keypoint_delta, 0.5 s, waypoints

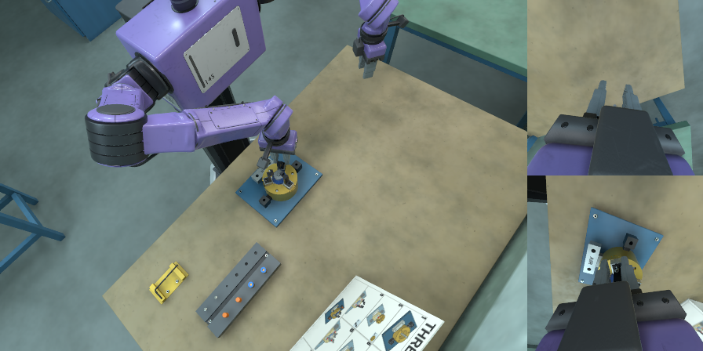R -68 797 422, 0 100 0, 98 0 -22, 23. L 201 766 694, 0 100 1, -19 0 98, 32. Base. Camera 898, -14 90 42, 99 15 0

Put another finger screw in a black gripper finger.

R494434490501500499501500499 L500500500 B500500500
